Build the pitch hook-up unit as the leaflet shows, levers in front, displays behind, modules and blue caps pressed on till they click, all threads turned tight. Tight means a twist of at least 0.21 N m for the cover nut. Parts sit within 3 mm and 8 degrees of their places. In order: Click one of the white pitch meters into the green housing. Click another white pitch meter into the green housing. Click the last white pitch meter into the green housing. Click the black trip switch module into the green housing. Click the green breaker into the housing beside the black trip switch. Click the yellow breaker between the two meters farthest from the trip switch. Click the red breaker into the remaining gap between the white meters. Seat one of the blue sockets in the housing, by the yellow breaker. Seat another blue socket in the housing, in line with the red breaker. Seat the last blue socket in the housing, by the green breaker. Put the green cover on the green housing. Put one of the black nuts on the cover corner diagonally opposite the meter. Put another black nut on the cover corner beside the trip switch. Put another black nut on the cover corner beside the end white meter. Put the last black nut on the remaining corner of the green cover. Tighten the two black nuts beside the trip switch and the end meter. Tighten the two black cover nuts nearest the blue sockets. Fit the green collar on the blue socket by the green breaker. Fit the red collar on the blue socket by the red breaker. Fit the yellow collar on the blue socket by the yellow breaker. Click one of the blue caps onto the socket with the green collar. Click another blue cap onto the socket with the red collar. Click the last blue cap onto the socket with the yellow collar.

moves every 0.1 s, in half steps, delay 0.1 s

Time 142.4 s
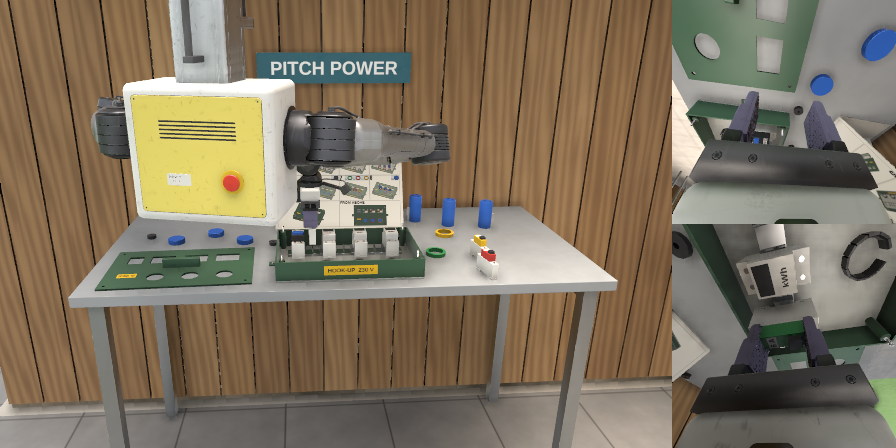C519 R480632621500600500507500400045e559571602 L422619624500600500492500600058e344558641

hold
hold
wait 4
R503502500
R506504500
R508508501498500501500
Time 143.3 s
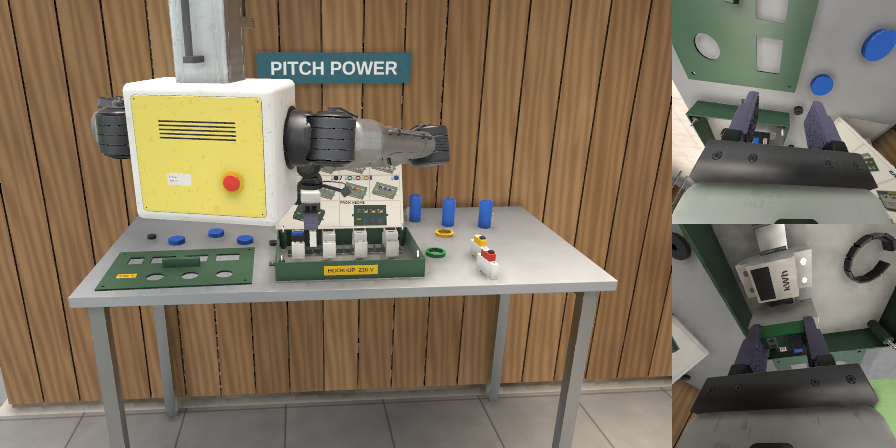C519 R481633621500600500507500400045e559571602 L422619624500600500492500600058e344558641

R508512501
R510516502
R510520502
R508524501
R504528499
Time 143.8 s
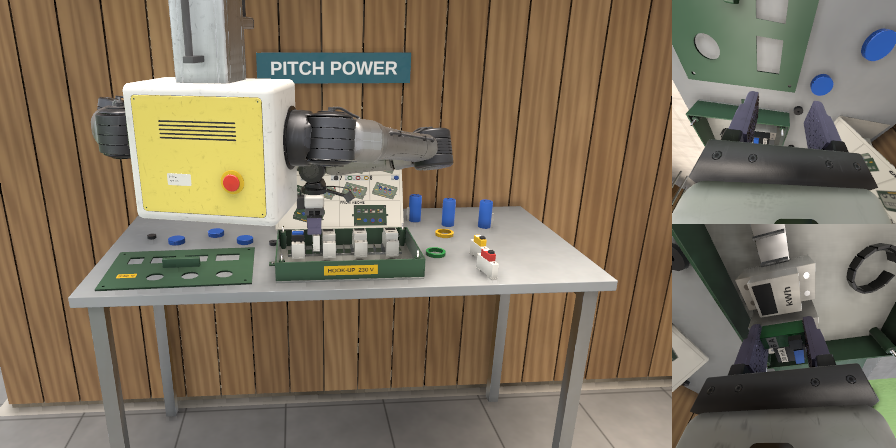C519 R483637622499600500507500400045e560573600 L422619624500600500492500600058e344558641

R500528500
R500528500
R500522500
R501518502
R501510502
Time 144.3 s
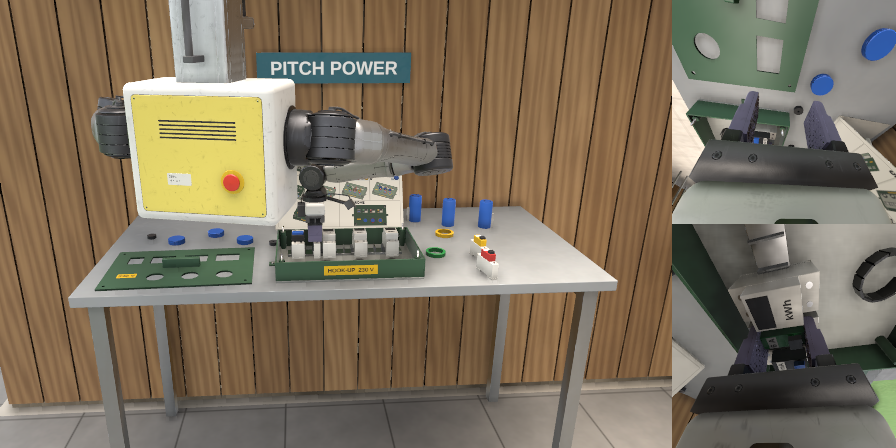C519 R483642621500600500507500400045e560576600 L422619624500600500492500600058e344558641

R501504502
R501498502
R501494502
R501492502
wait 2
R501494502500500500513
hold
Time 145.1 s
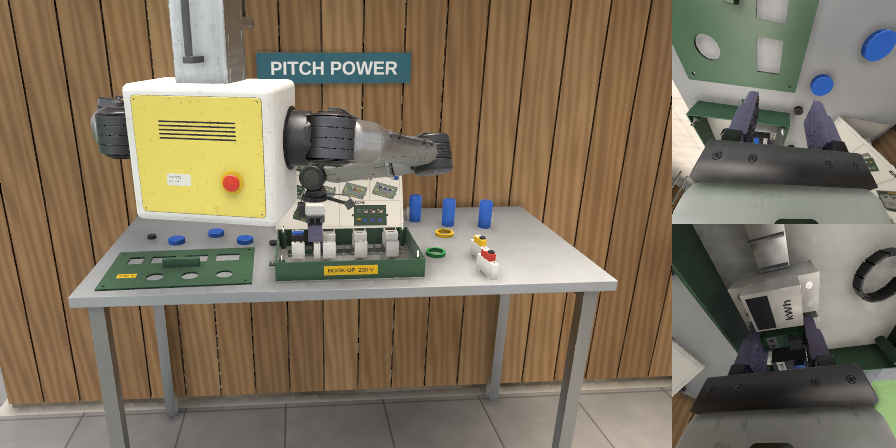C519 R483642621500600500507500400045e560576599 L422619624500600500492500600058e344558641

hold
hold
L500500500
hold
R499494498
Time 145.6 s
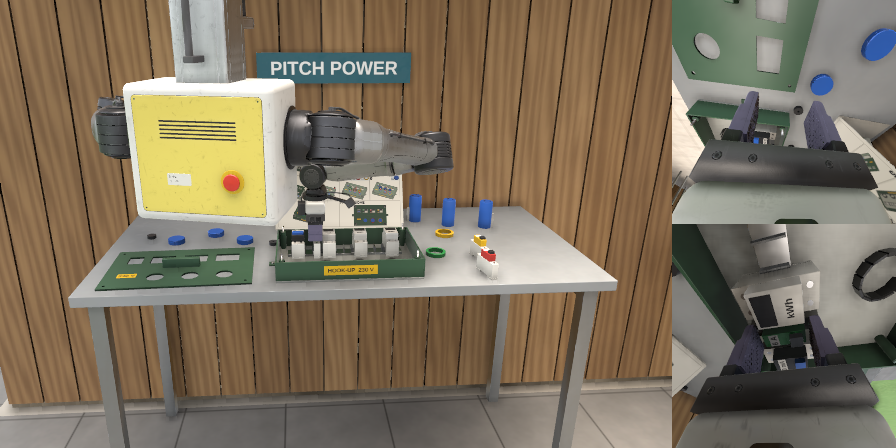C519 R484641622500600500507500400058e560576599 L422619624500600500492500600058e344558641

R500484500
R507468499
R520456499498498501500
R544454499500498500503e536462472
R577466498500498500500e558458445
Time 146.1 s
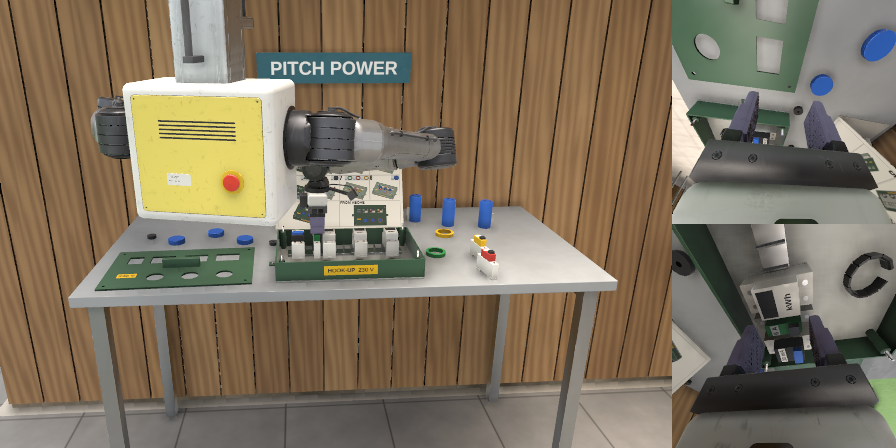C519 R488633621499600500508500400058e564570597 L422619624500600500492500600058e343558641

R605482494500496500500
R624494495500496500500
R631500494500496500500
R635502495500496500500
R634502497500494500500
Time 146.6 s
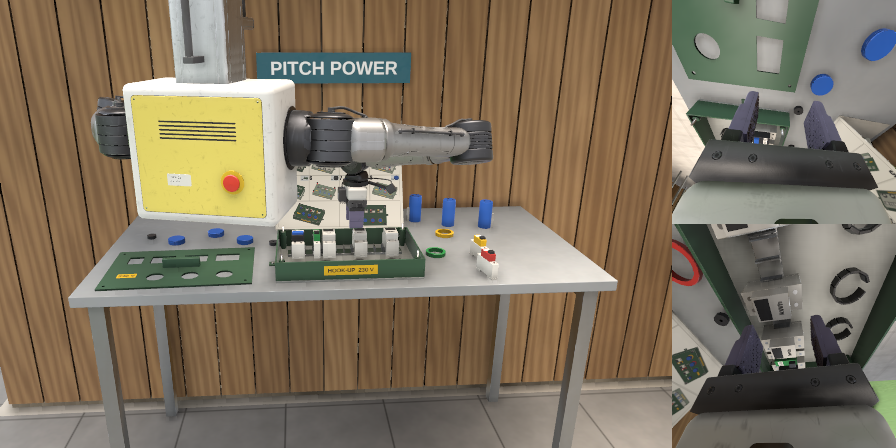C519 R515630620499600500511500401061e579565577 L422619624500600500492500600058e343558641

R635500495
R634500494499496498500
R634502494500496497500e519484424
R634502497502494499500e514482433
R634500497
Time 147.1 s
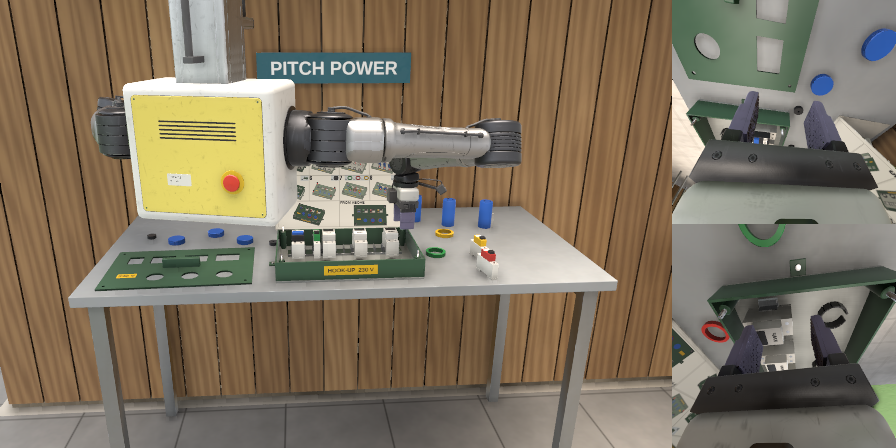C519 R550631619499600500515500401061e588561553 L422619624500600500492500600058e343558641

R635500495499496498500
R634502494499496498500
R630502495502494499500
R628504496502494499500
R612506496
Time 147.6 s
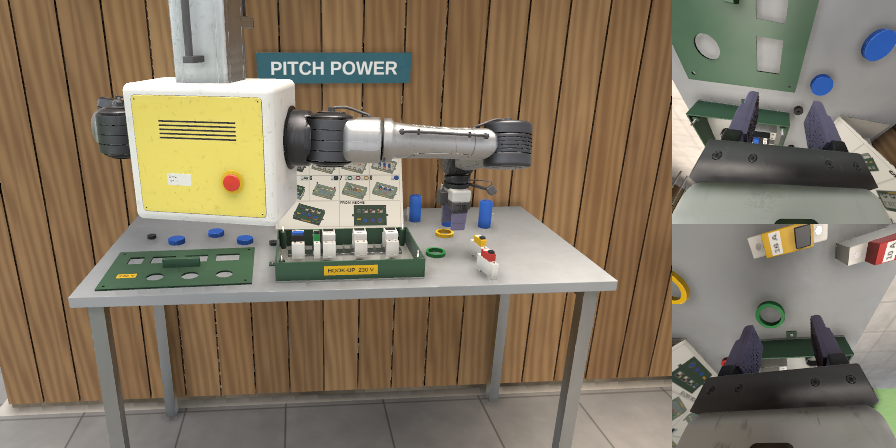C519 R588631617499600500520500402061e590559540 L422619624500600500492500600058e343558641

R587512497499498498500
R552514500
R524514501
R506510500
hold
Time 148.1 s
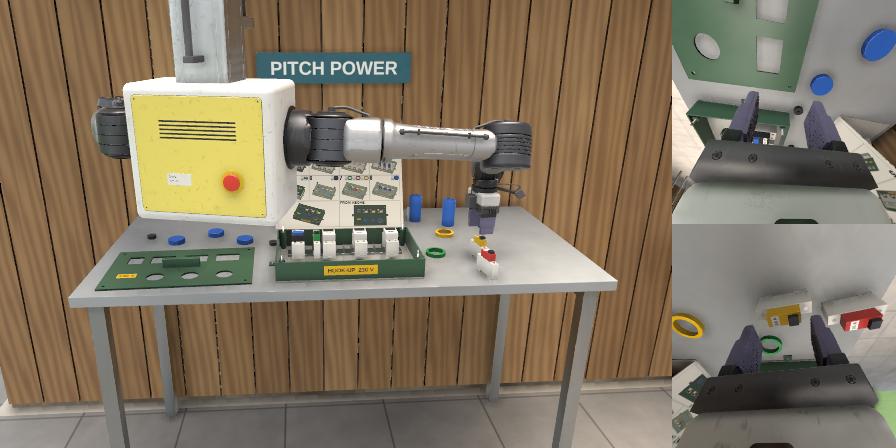C519 R601634617500600500521500402061e590560541 L422619624500600500492500600058e343558641

hold
hold
R501500502
hold
R500500500
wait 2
R499508498
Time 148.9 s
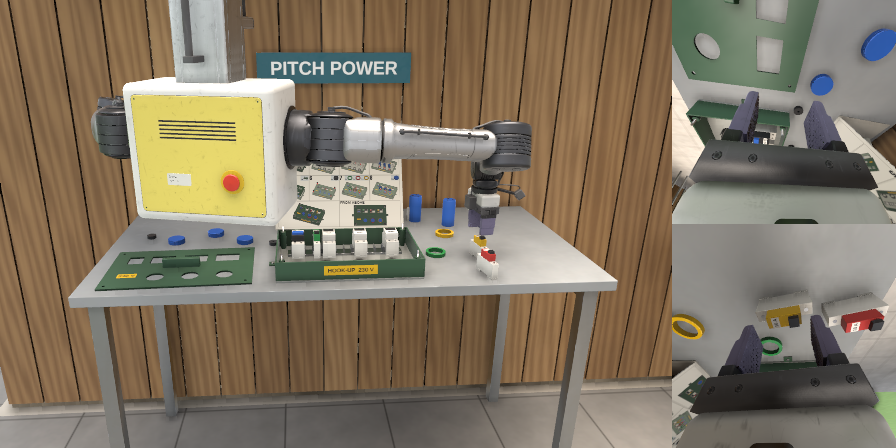C519 R601634617500600500521500402061e590560541 L422619624500600500492500600058e343558641

R497518500
R497534500500502500500
R497544500
R497540500
R500526500
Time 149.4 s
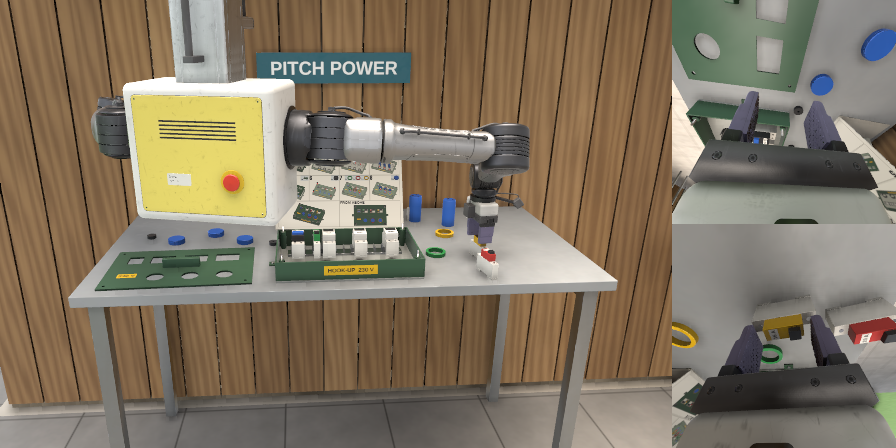C519 R600642617500600500520500402061e589562543 L422619624500600500492500600058e343558641

R502512499
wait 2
R500500500500500500460
R500500500500500500460
R500500500500500500460
hold
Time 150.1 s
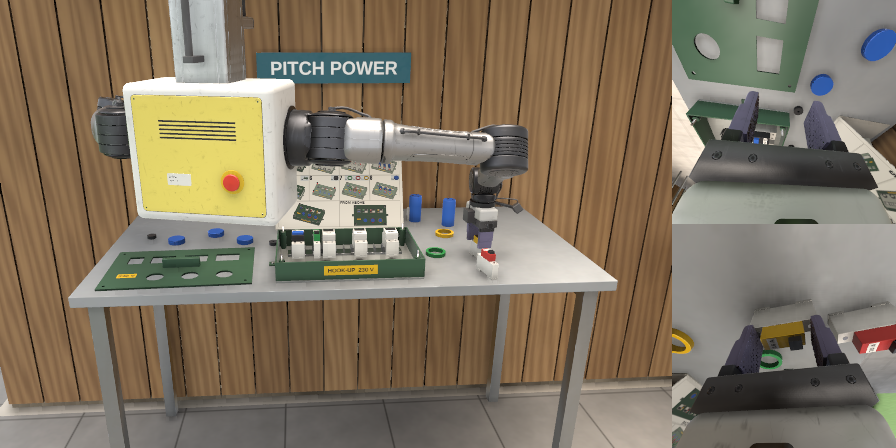C519 R600644617500600500520500402061e589563544 L422619624500600500492500600058e343558641

hold
R500500500500500500460
R500500500500500500460
R500500500500500500490
R500500500500500500490
R500500500500500500490
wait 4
R498490501
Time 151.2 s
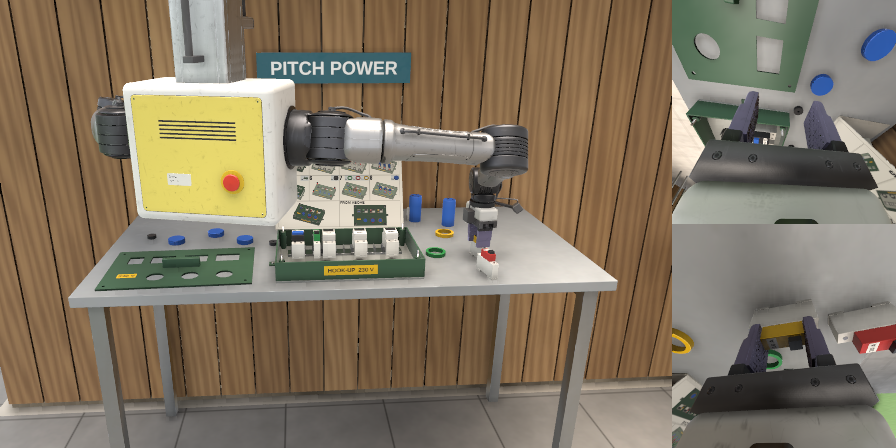C519 R600644617500600500520500402045e589563544 L422619624500600500492500600058e343558641

R493480501
R477464504
R457454505500502500500e503482485
R424450509500504500500e502482490
R401454510500506500500e502486499
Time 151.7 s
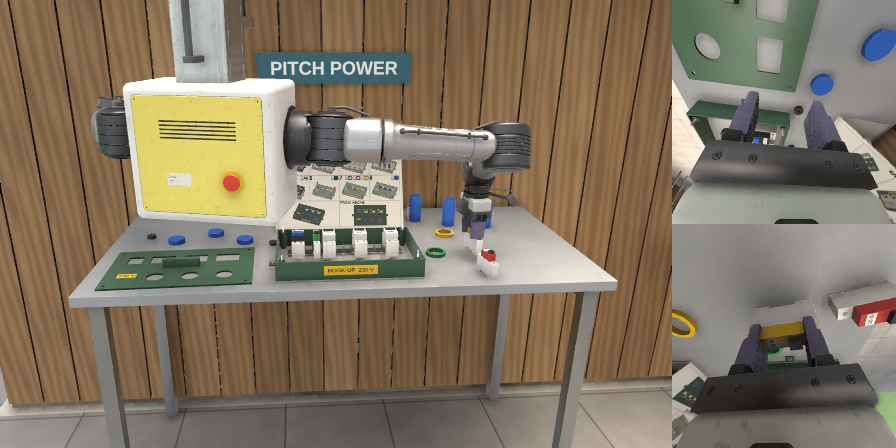C519 R594636617500600500519500402045e589561542 L422619624500600500492500600058e343558641

R387458512500506500500
R381460512500506503500
R380460513500506503500
R380460513498506501500
R378458514500506500500
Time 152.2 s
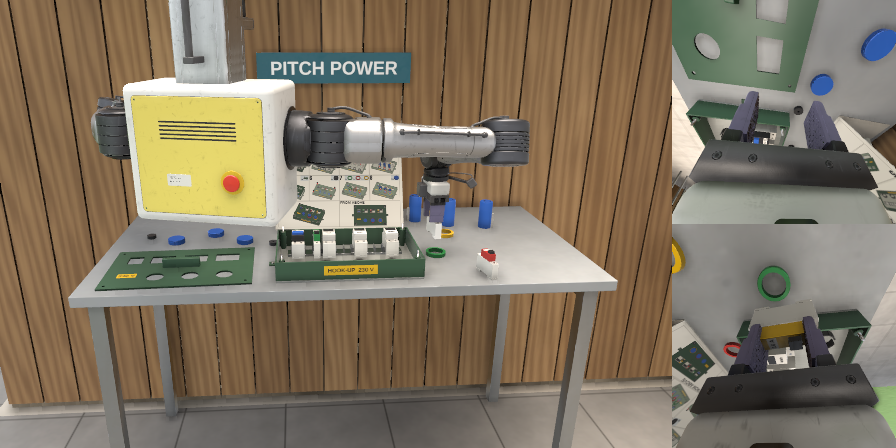C519 R564625620500600500514500401045e589558544 L422619624500600500492500600058e343558641

R378460514500506500500e491488560
R381462514
R387466512498504501500
R403486509498504501500
R427510507500504503500
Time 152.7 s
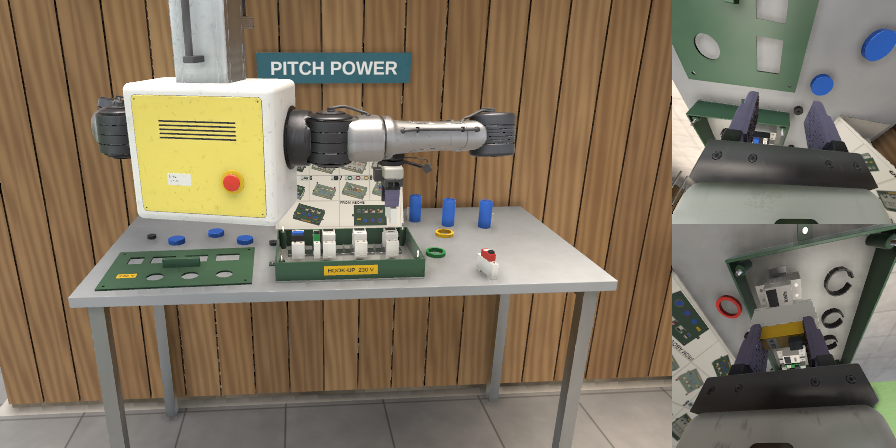C519 R532616624500600500509500400045e585557563 L422619624500600500492500600058e344558641

R457542505
R481564503500502500500
R494566500
R499556498
R500538500
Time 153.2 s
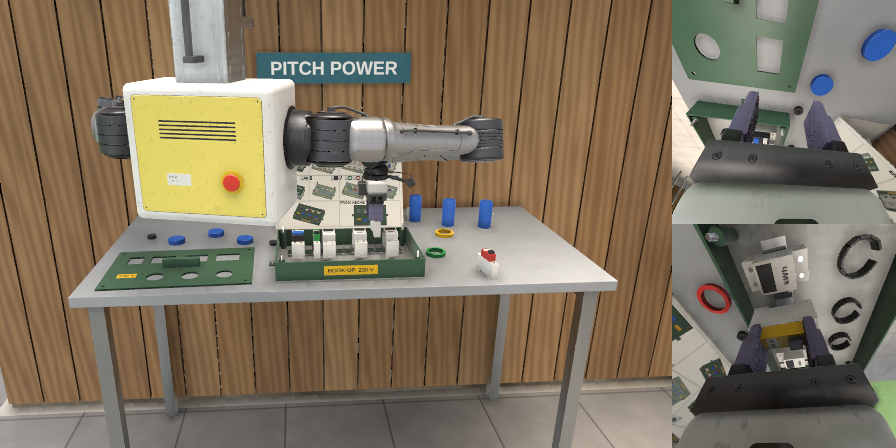C519 R526630624500600500507500400045e583563569 L422619624500600500492500600058e344558641

R503522500
R501508502
hold
R500500500
hold
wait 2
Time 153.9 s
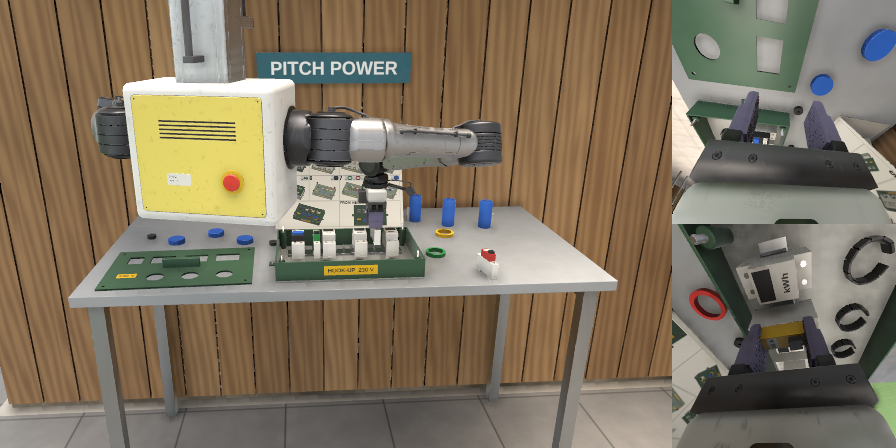C519 R526633624500600500507500400045e582564570 L422619624500600500492500600058e343558641

hold
R503502500
R506506500
R508512501e500498500
R510518499e500498500
R510522502
R508528501
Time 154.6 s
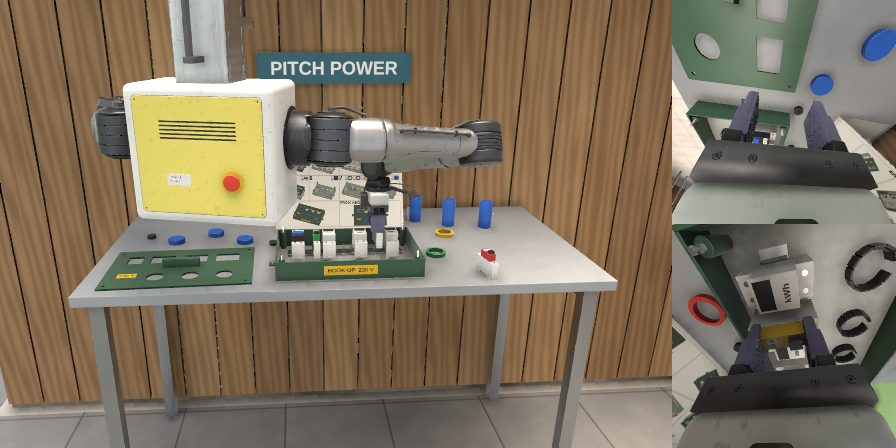C519 R528636625500600500507500400045e583564569 L422619624500600500492500600058e343558641

R506532500
R500532500
R500528500
R500522500
R500514500
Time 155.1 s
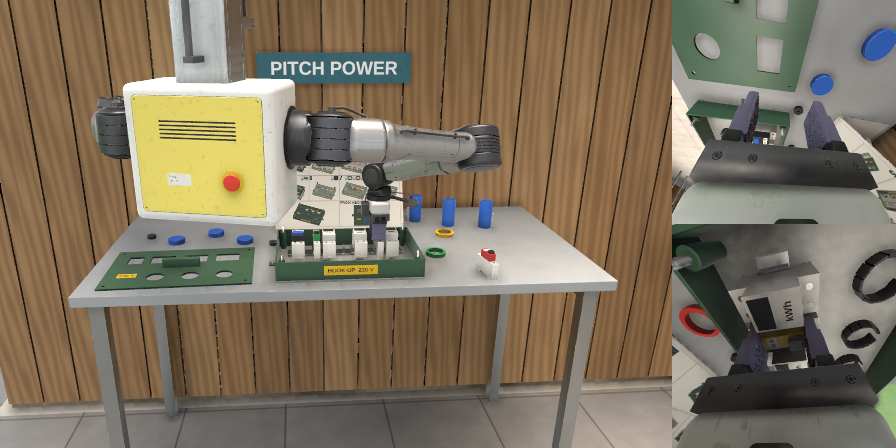C519 R529642625500600500507500400045e582567570 L422619624500600500492500600058e343558641

R500508500
R500500500
R501496502
R501494502
hold
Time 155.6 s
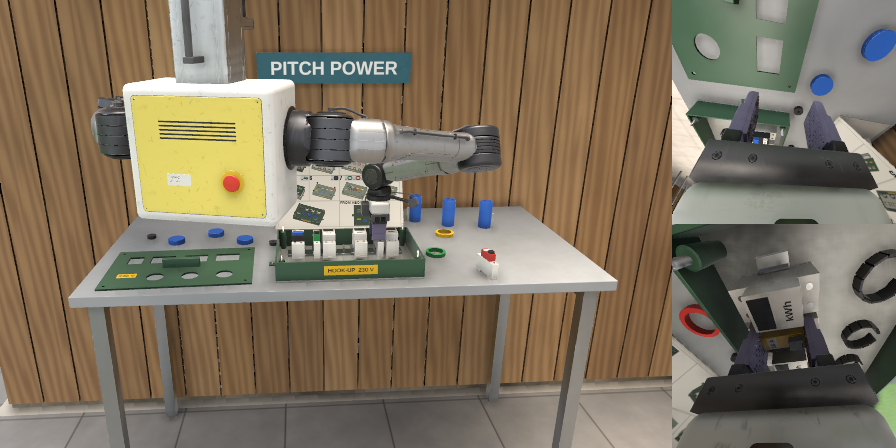C519 R529642625500600500507500400045e582567570 L422619624500600500492500600058e343558641

hold
R501496502500500500513
hold
hold
hold
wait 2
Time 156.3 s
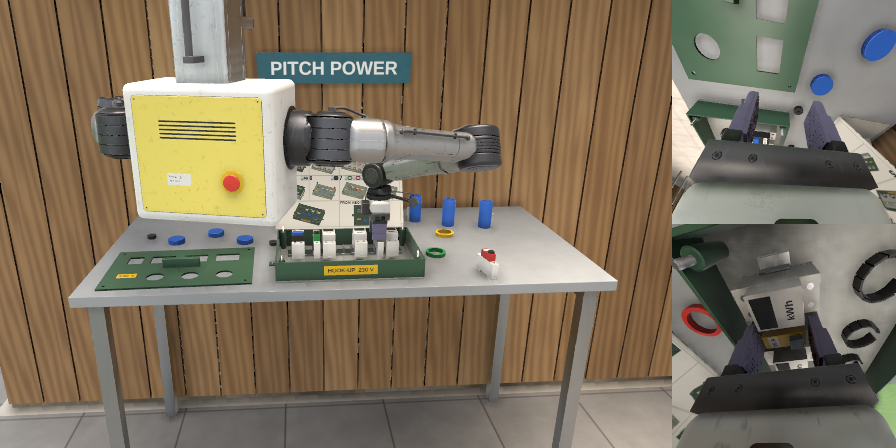C519 R529641625500600500507500400058e582567570 L422619624500600500492500600058e343558641

R499496498
R499486498
R505470496
R513456494
R531454484500498500503
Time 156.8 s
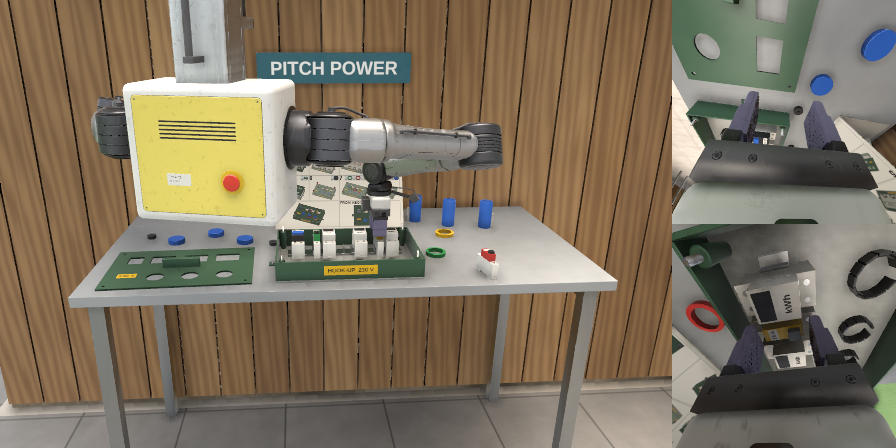C519 R530636624500600500507500400058e583564568 L422619624500600500492500600058e343558641

R555462475500494500500
R580478461500494500500
R599492450500492500500
R610500444500492500500
R612502444500492500500
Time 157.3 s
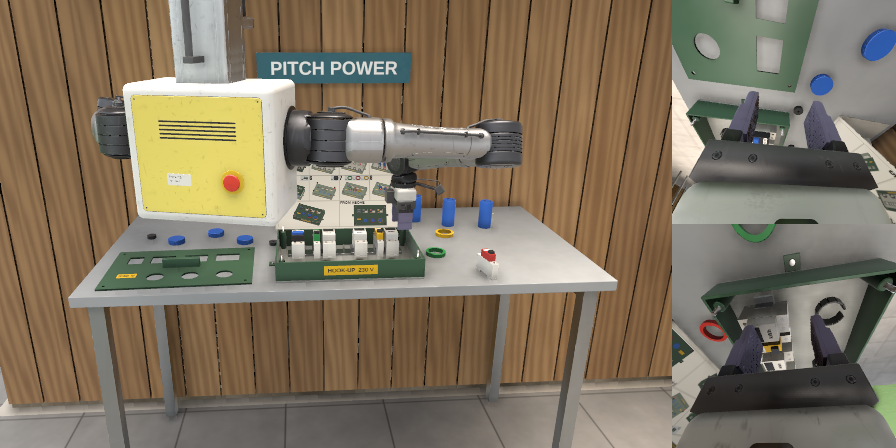C519 R548630615500600500513500401061e588561551 L422619624500600500492500600058e343558641

R614502445500490500500
R614502445500490500500
R612502444499492498500
R612502444499492498500
R608504448500490500500
